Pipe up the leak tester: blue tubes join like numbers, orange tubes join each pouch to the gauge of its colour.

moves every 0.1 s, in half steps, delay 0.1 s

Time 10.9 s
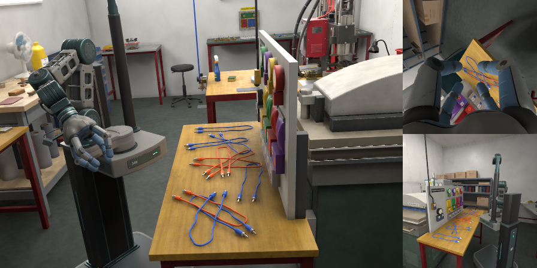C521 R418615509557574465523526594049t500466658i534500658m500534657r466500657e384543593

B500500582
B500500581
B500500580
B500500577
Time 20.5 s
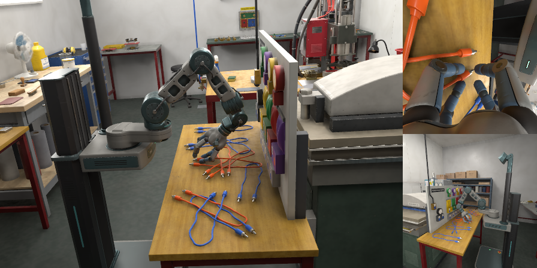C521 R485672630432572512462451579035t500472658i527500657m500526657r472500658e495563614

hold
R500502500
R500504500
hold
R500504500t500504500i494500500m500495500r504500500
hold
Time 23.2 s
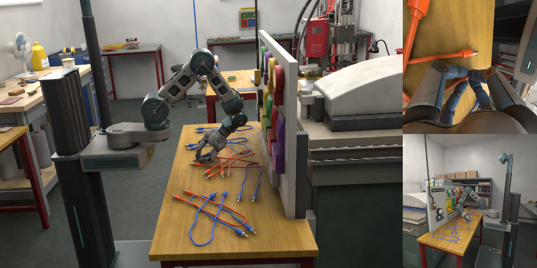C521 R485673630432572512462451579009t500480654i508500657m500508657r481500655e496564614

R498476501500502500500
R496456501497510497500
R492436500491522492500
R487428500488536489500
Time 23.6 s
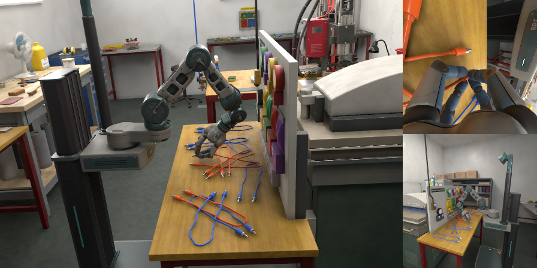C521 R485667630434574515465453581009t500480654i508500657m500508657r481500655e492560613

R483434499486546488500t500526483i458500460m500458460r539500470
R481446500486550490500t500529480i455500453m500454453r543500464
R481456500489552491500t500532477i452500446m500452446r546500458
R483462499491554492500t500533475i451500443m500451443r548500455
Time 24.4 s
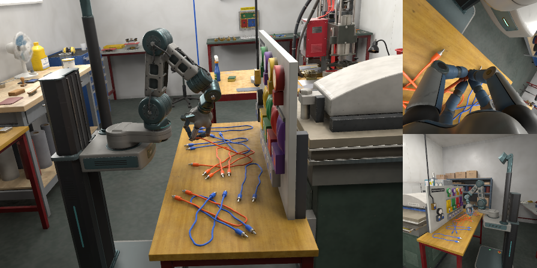C521 R479647631465586538524469592008t500481654i507500656m500508657r481500655e455541608

R499486498497528497500e458498461
R497482497497532497500e449498436
R497478499496544495500e431500431
R500476500496552493500e418500438
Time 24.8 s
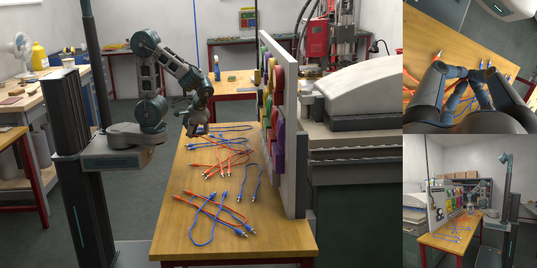C521 R479644631477588542544471585008t500481654i507500656m500508657r481500655e445540601

R503474501497554490500e416500444
R506476500499554490500e418502450
R511478501501556489500e423504453
R515480502501556489500e428504457
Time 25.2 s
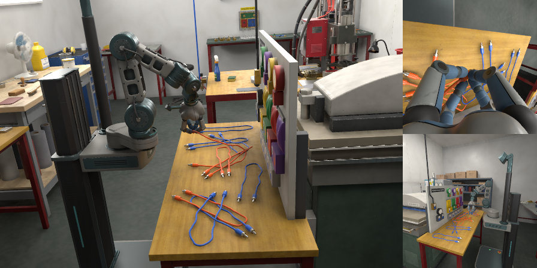C521 R481639631504590544574468559008t500481654i507500656m500508657r481500655e423541587

R517480501501554489500e437504459
R519482500503554489500e448504462
R523484499505554488500e460504464
R527486500505554490500e473502468
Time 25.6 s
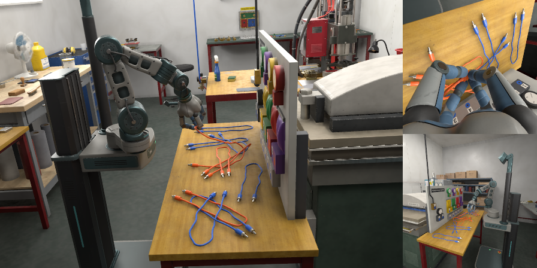C521 R486635631528588540588461525008t500481654i507500656m500508657r481500655e412541579

R530486501505554490500e490502474
R534488502507554489500e505498482
R536490501507554489500e517496495
R542490502509554489500e524494511
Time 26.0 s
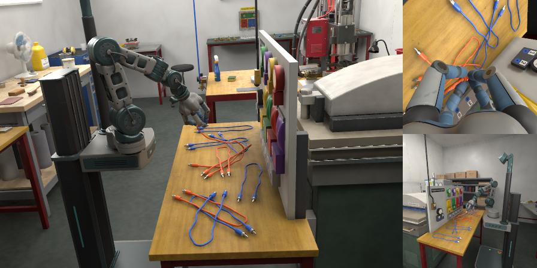C521 R493633631545584531589455492008t500481654i507500656m500508657r481500655e412542576

R544494501508554487500e531494526
R549494502510554484500e539496538
R559496501510552484500
R575500500512550484500
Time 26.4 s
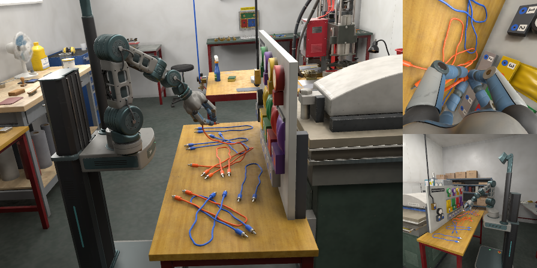C521 R503631631562577515574449456008t500481654i507500656m500508657r481500655e418540580

R590502499511546482500m500451443r548499454
R600504498512538484500
R606506497510530486500
R599506494505520490500
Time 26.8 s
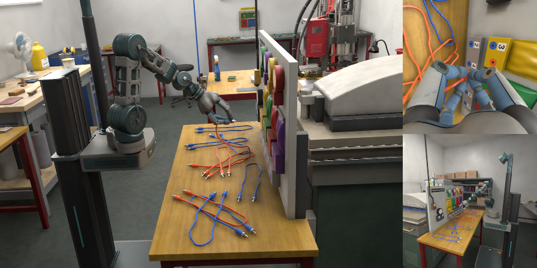C521 R523631630573569501551447432008t500481654i507500656m500508657r481500655e431542594

R586508494502510493500
R568506496501504497500
R549506495
R529504499500500500500
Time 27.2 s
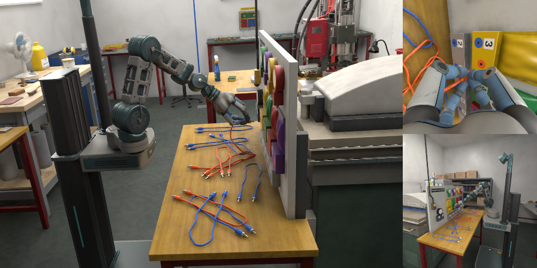C521 R539632629575566497543447427008t500481654i507500656m500508657r481500655e443546601

R513502500t500531479i452500447m500452447r546499457
Rt500526483i456500456m500456456r542499465
Rt500522487i461500464m500460464r537499472
Rr537499472
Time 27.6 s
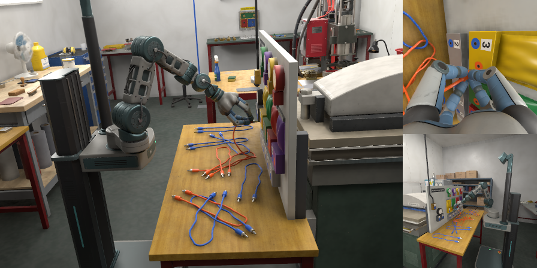C521 R542632629575566497543446427009t500481654i507500657m500508657r481500655e446546602

R501502502501500496500r537499472
R504506505500502487500
R504508507498504482500
R506504506
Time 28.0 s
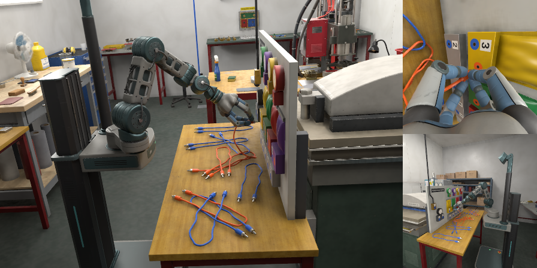C521 R543633630579561496539444427009t500481654i508500657m500508657r481500655e446547604

R509500501t500525485i458500461m500458461r539499469
R511498496t500523487i460500464m500460464r537499472
R510500499r537499472
R511500501r537499472
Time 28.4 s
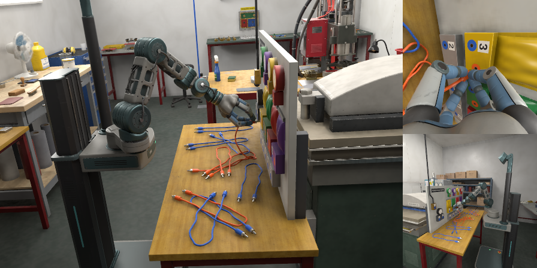C521 R545633630581558495537442427009t500480655i508500657m500508657r481500655e448548606

R511500501499500498500
R510500499
R510500499
R510500499
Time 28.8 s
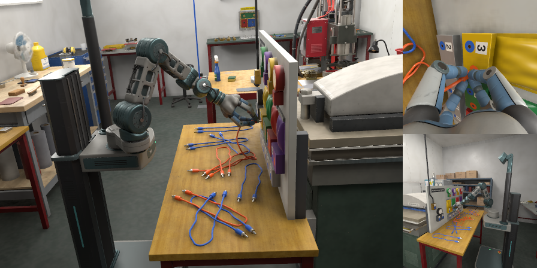C521 R547633630582558495536442427009t500480655i508500657m500508657r481500655e449549607

R512500498t500525485i458500461m500458461r539499469
R515500500t500528482i455500454m500455454r543499463
R518500498t500532478i452500447m500452447r547499457
R520502498t500533476i451500443m500451443r548499453
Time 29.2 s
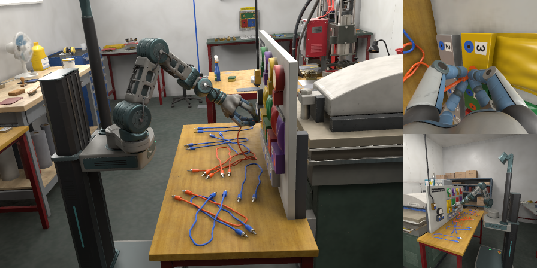C521 R548633630581558495537442427009t500481654i507500657m500508657r481500655e450549607

R518502498r548499453
R521502500r548499453
R525504499t500533475r547500455
R529504499
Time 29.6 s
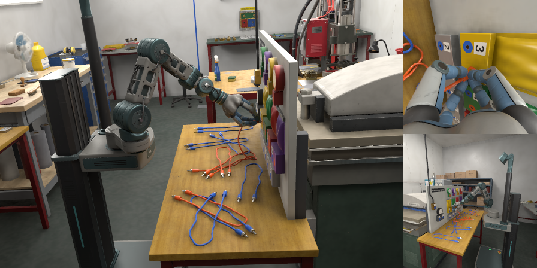C521 R549633630581558495537442427008t500481654i507500656m500508657r481500654e451549607

R531504499
R535504498
R531506499
hold
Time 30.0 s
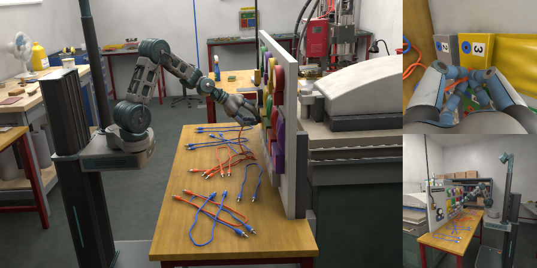C521 R550633630581559495537442427008t500481654i507500656m500508657r481500654e452550607

R531506499501500497500
hold
hold
R516506499
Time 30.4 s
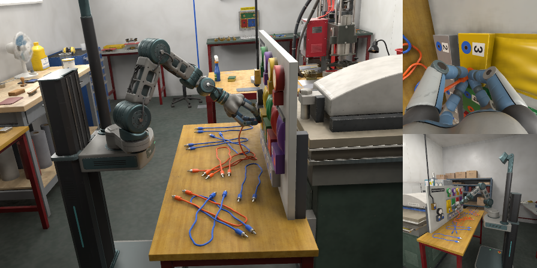C521 R550633630581559495538443427008t500481653i507500656m500508657r481500654e452550607

R504504499
R498502501
R494502500
R494502500
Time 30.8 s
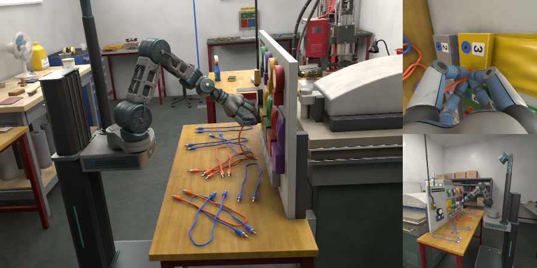C521 R550633630581558495537442427008t500481654i507500656m500508657r481500654e451549607

Rt500530480i454500451m500453451r544500462
Rt500533476i451500443m500451443r547500455
hold
R500500500500500500500
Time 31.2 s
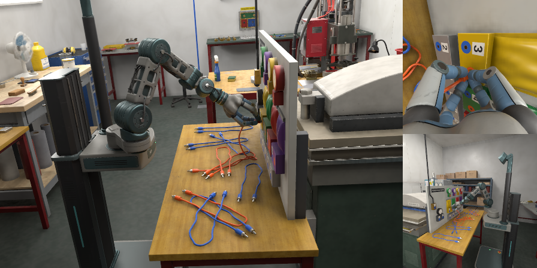C521 R550633630582557495536442427008t500481654i507500656m500508657r481500654e451549607

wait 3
Rt500529480i455500454m500455454r543500464
Rt500513493i477500484m500477484r521500488
Rt500499500i501500500m500501500r499500500
R498500501t500498500i503500500m500503500r498500500
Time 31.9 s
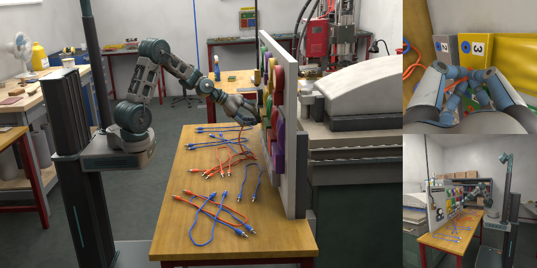C521 R550633630582557495536442427010t500480654i508500657m500509657r481500655e451549607

Rt500500499i501500499m500501499r500500499
R485498500t500499499i502500499m500502499r499500499
R469492501t500495500i508500499m500508499r495500500
R451476503t500491502i516500500m500516500r492500501
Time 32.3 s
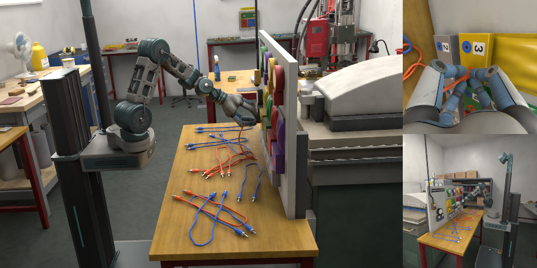C521 R548633630582558495537442427016t500478654i512500657m500513657r478500655e450549607

R440462502501502502500t500491503i516500501r492500502
R434466491507514510500t500490503i518500501m500517501r490500502
R433478479517530520500t500496502r494500502
R445496471520542525500t500498501r496500501
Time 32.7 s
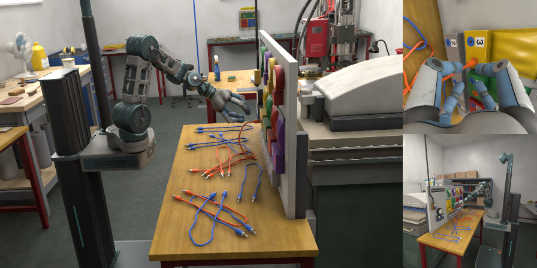C521 R535626629579561492534447423045t500467657i530500657m500530657r468500657e441545602

R456512467519548528500i503500500m500502500
R467520466517552526500
R470524465516554524500
R473526467513554521500
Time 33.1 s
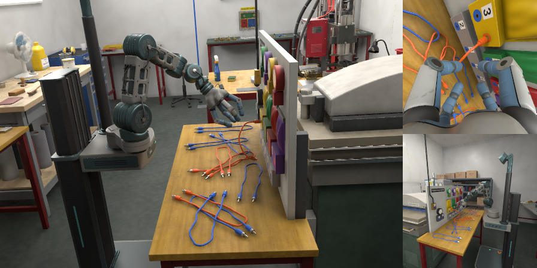C521 R524630621558578476509464407050t500466658i535500657m500534658r466500657e440544601

R473526467508556519500
R473526467505556515500t500499500
R471526467502558514500
R470526465497558511500
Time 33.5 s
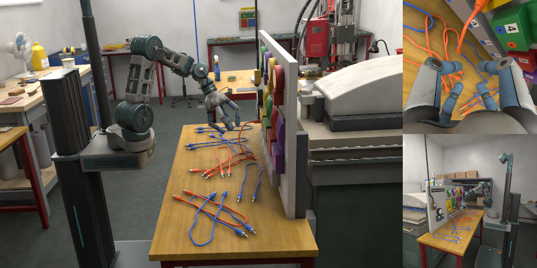C521 R518636613535585461475468409050t500465658i535500657m500534658r466500657e446546606

R473528467494558508500
R473530467490556507500
R472532465487556506500
R473544467484554503500e550542539
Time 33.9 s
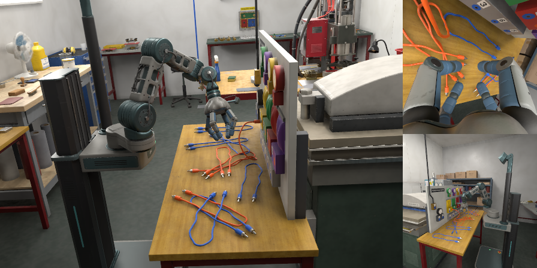C521 R512641606514584447445462425050t500465658i535500657m500534658r466500657e453550612

R474556470481550500500e548550540
R480562475485538498500e544552533
R486562483489524499500
R493554490494512500500
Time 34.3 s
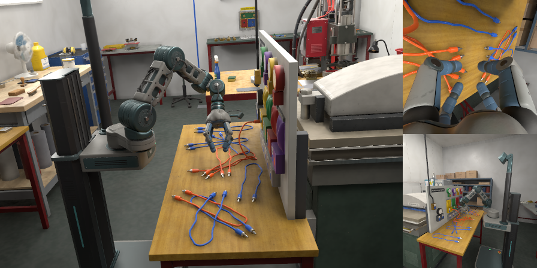C521 R507652600495577437425455451050t500465658i535500657m500534658r466500657e463559619

R497540499498504501500
R500520500
R498506501502500499500
hold
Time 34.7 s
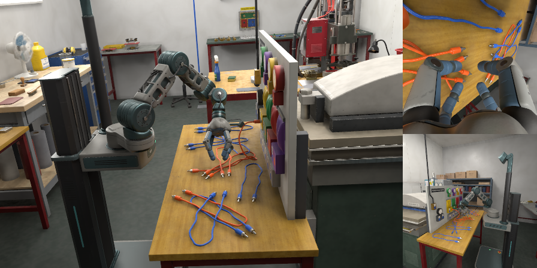C521 R506659600492576435423454455050t500465658i535500657m500534658r466500657e467565622

R500500500
hold
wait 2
R502498499
hold
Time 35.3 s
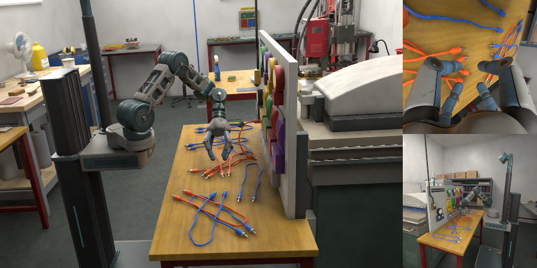C521 R506660600492576436423454455050t500465658i535500657m500534658r466500657e467565621

hold
hold
R511502495499500504500t500501500i499500500m500498500r501500500
R525508486499498509500t500512496i483500494m500482493r517500494
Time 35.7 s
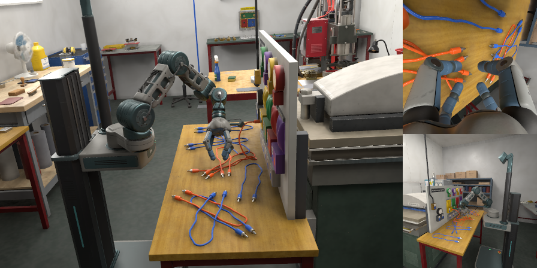C521 R506659599492576436423454455050t500465658i535500657m500534658r466500657e467565621

R538516480498496513500t500505500i495500500m500495500r504500500
R542520479498496515500t500512496i481500493m500481493r518500493
R538528482498496513500t500523488i467500480m500467480r533500480
R531536484499496511500t500498501i504500502m500505502r496500502
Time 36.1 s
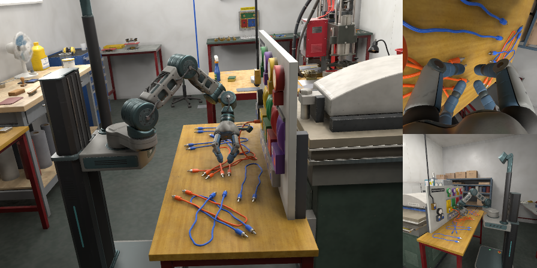C521 R514663595486574435429446454026t500475655i521500654m500521654r478500654e476569623

R518534490500498506500
R509524495i519500509r481500509
R502512499
R500504500t500498501
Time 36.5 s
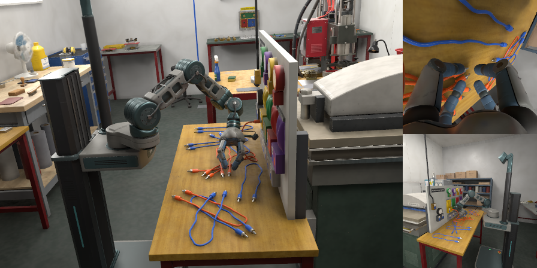C521 R517669594483573434432443454036t500472657i527500657m500527657r473500657e482575624

hold
hold
R498502501500494500500t500505500i495500500m500496500r504500500
R498506501500488500500
R498508501500486500500t500505500m500496500r505500500
